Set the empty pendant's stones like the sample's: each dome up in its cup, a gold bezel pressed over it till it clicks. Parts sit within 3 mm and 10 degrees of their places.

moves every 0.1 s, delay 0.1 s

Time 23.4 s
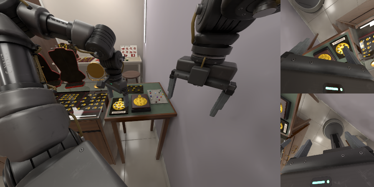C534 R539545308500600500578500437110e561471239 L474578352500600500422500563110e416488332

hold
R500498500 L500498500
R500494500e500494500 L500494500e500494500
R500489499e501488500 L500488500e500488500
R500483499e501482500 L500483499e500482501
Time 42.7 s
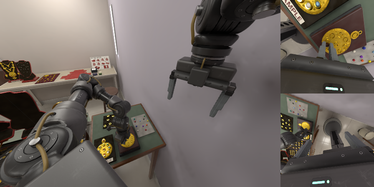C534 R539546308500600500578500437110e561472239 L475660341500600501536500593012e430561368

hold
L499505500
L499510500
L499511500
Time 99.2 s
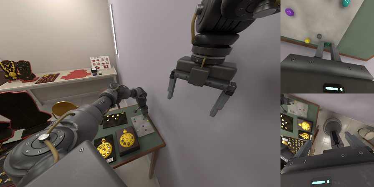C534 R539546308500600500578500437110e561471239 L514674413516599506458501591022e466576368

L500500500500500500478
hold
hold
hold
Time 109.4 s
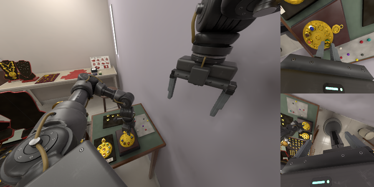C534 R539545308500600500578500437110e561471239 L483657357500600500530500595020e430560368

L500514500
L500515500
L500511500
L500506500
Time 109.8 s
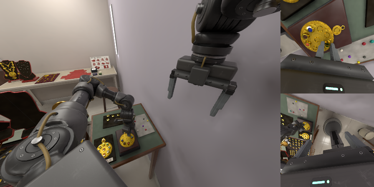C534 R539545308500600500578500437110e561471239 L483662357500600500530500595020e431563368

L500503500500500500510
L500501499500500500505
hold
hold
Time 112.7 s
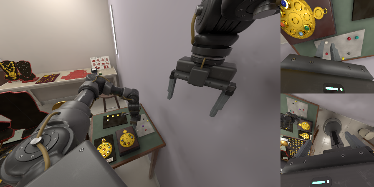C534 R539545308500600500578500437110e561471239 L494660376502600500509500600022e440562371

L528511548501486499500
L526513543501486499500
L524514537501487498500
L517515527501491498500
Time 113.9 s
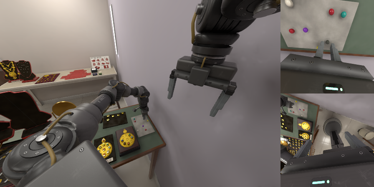C534 R539545308500600500578500437110e561471239 L512670404505600502478499598022e466571370

L500511500
L500506500
L500502500
hold
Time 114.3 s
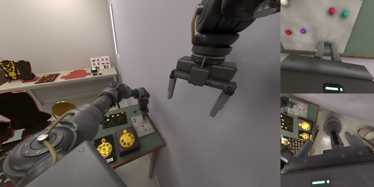C534 R539545308500600500578500437110e561471239 L512674404505600502478499598022e467574369

hold
L500500500500500500478
hold
hold
hold
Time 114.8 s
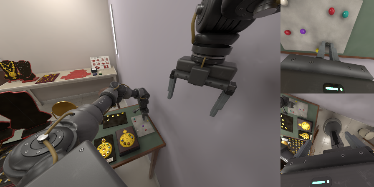C534 R539545308500600500578500437110e561471239 L512674404505600502478499598013e467574369

L500496499
L500488499
L495481494500497500500
L487479485500493500500e472482505
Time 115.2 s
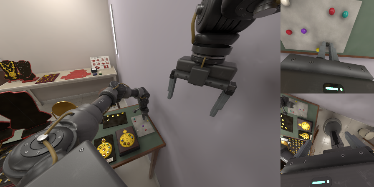C534 R539545308500600500578500437110e561471239 L512672404505600502478499598012e466573369

L479479474500488500500
L471480464499485500500
L467482458499483500500
L466484457499483500500
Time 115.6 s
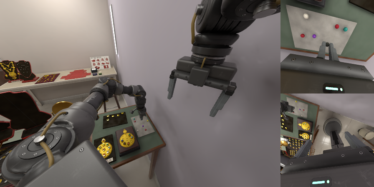C534 R539546308500600500578500437110e561471239 L504664394505600503463499593012e451566371

L466487456499483500500
L466490455499483500500e459493492
L466493455499482500500
L466495455499482500500
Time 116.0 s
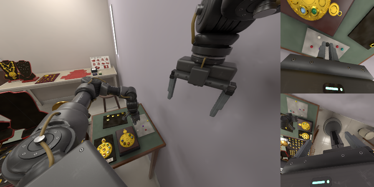C534 R539546308500600500578500437110e561471239 L490658377504600504442499581012e432564368

L466498456499483500500
L468503459499485500500
L474506467499487500500
L483508477499491501500
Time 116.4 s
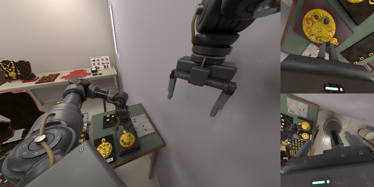C534 R539545308500600500578500437110e561471239 L476657359504600505424500565012e418564364

L492506487499495501500
L497504495500498500500
hold
L500500500
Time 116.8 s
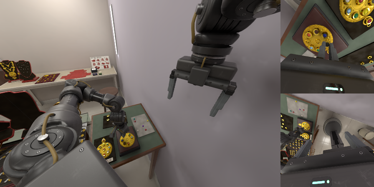C534 R539545308500600500578500437110e561471239 L471659353503600504418500558012e415566362

hold
L500500500
L500505500
L500510500
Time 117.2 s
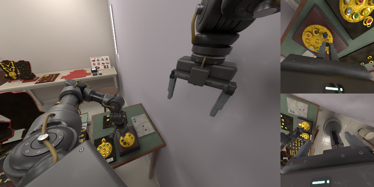C534 R539545308500600500578500437110e561471239 L471659353503600504418500558012e415566362

L500510500
L500508500
L500505500
L500503500500500500510
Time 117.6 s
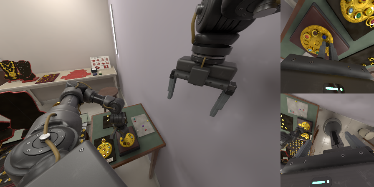C534 R539545308500600500578500437110e561471239 L471663353503600504418500558012e415568362

L501501499500500500506
hold
L500500500
hold
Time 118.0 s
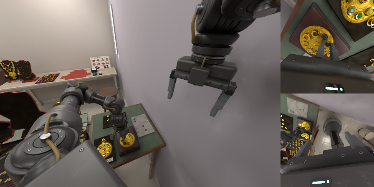C534 R539545308500600500578500437110e561471239 L471664353503600504418500558018e415568362

hold
hold
L500493499
L498486501500500500511
L490484510
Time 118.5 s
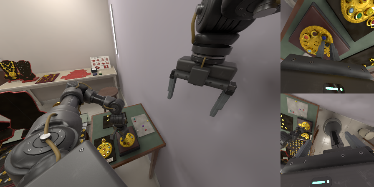C534 R539545308500600500578500437110e561471239 L471663353503600504418500558018e415568362

L481487521499500501500
L471493531
L465498538499501501500e473489485
L463502541
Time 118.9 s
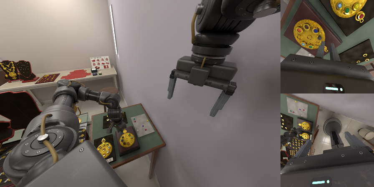C534 R539545308500600500578500437110e561471239 L463658361502600503418500558018e407564358

L463505542499501501500
L464507541
L464509541499501501500
L463512540
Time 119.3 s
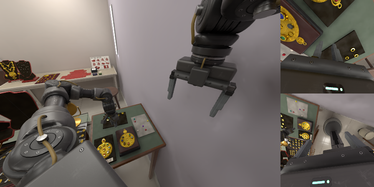C534 R539546308500600500578500437110e561471239 L449660378502600502419500559029e399562353

L464514540
L467515537500501501500
L472516532
L480514523e512503508
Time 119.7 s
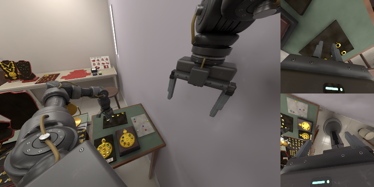C534 R539546308500600500578500437110e561471239 L434666394501600500420501560029e401564354

L488511515500500501500e512503508
L495505507
hold
hold
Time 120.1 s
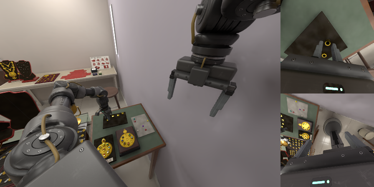C534 R539546308500600500578500437110e561471239 L427670401500600500420500560029e405565356

hold
hold
hold
hold
L501500500
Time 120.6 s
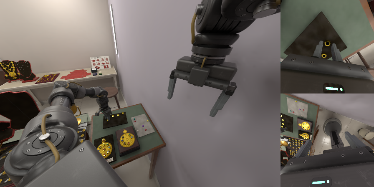C534 R539546308500600500578500437110e561471239 L427670401500600500420500560029e405565356

hold
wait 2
L500506500
L500511500
L500510500
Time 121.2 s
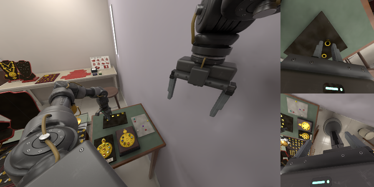C534 R539546308500600500578500437110e561471239 L427671402500600500420500560029e405566357

L500506501
hold
hold
L500500499
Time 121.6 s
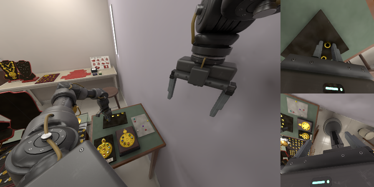C534 R539546308500600500578500437110e561471239 L427674402500600500420500560029e407567357

L500500499500500500471
hold
hold
hold
hold
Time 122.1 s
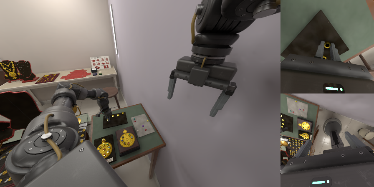C534 R539546308500600500578500437110e561471239 L427674402500600500420500560020e406567357

hold
L500495500
L500488500
L505482494
L514480485
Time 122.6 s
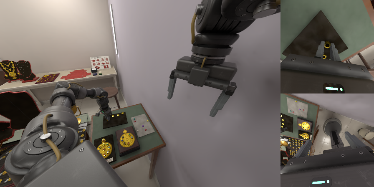C534 R539546308500600500578500437110e561471239 L427671401500600500420500560020e405566357

L523480474
L531480466
L535481461
L537483460
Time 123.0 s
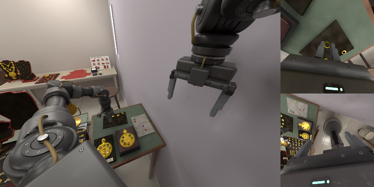C534 R539546308500600500578500437110e561471239 L438663390500600500420499560020e401563354

L537486459
L537488459
L537490458e514498510
L537492458
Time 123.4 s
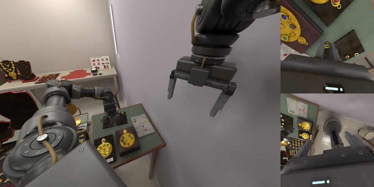C534 R539546308500600500578500437110e561471239 L453657373500600501420499560020e401562354

L537495459
L535500462
L528504469
L519507479
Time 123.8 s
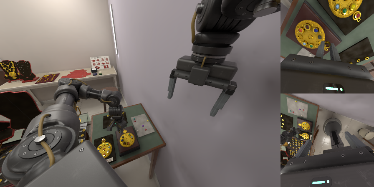C534 R539545308500600500578500437110e561471239 L467656357500600500420500560020e410563360

L510506488
L504503495
hold
hold
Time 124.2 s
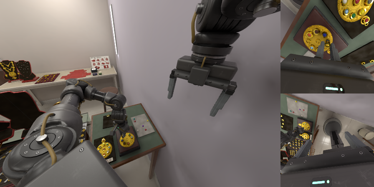C534 R539545308500600500578500437110e561471239 L471658353500600500420500560020e417565363

hold
L500507500
L500514500
L500514500
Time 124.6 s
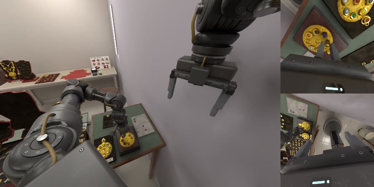C534 R539545308500600500578500437110e561471239 L471659353500600500420500560020e417565363

L500510500
L500506500
L500503500500500500510
L500502500500500500505
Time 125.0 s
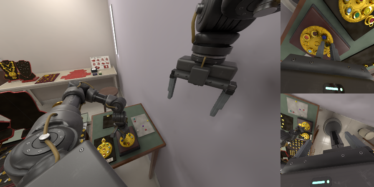C534 R539545308500600500578500437110e561471239 L471663353500600500420500560020e417568363

hold
hold
L500499500
L500493499
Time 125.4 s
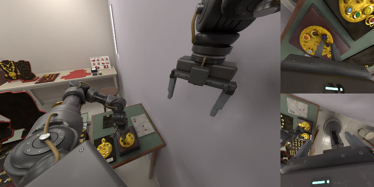C534 R539545308500600500578500437110e561471238 L471664353500600500420500560025e417568363

L500489499
L501491500
L501496500500500500488
L500500500
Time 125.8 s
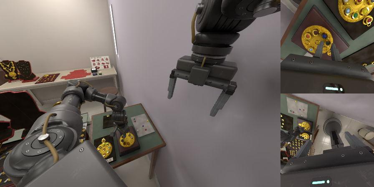C534 R539545308500600500578500437110e561471239 L471660353500600500420500560025e417567363

L500503500
L500505500
L500505499
L500507499e502500501
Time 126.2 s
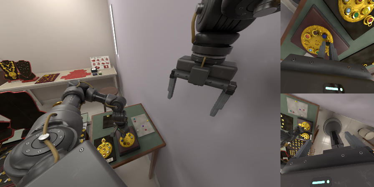C534 R539545308500600500578500437110e561471239 L471662353500600500420500560013e417567363

L500509500
L500512500
L500515500
L500515500
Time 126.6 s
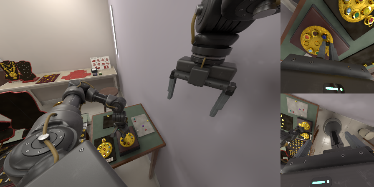C534 R539546308500600500578500437110e561472240 L471663354500600501420499560013e418567364

hold
hold
L500506500
L502498501499501499509
L511492509500504498500
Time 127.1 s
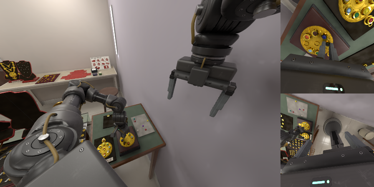C534 R539546308500600500578500437110e561471239 L471663353499600500420499560013e418567364

L522487519501507497500
L532490528502510496500
L540496535502512496500
L542502540502513496500e530500510
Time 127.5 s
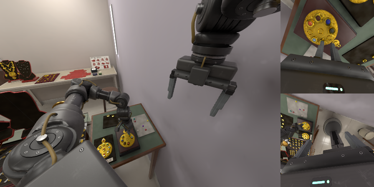C534 R539545308500600500578500437110e561471239 L481659362504600502428502569022e422566365

L542504542503513496500e533498510
L542506541504513496500
L542507540504513495500
L541509538504513495500
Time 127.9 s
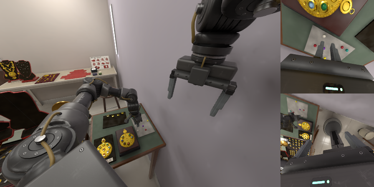C534 R539545308500600500578500437110e561471238 L498661378510599504442503581022e435566368

L540511538504513496500
L538514535504512497500
L535515532504511497500
L525515522503508497500
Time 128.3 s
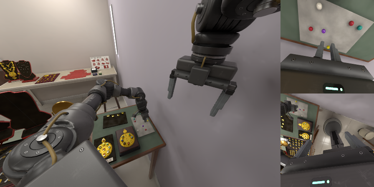C534 R539545308500600500578500437110e561471239 L515666394516598506458502591022e450570370

L515512513502505498500e516505498
L505507505502503499500
L501502501
hold
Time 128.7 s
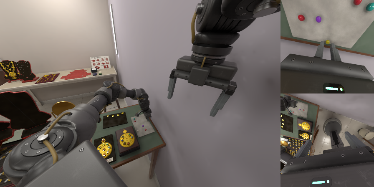C534 R539545308500600500578500437110e561471239 L521670399519598507465500594022e459573370

hold
hold
hold
L501506500
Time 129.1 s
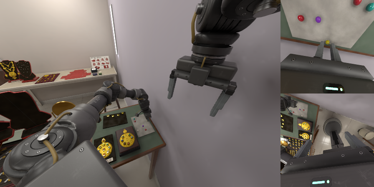C534 R539545308500600500578500437110e561471239 L520670399519598508465500594022e458573370

L502511501
L502510500
L501506500
L501503500
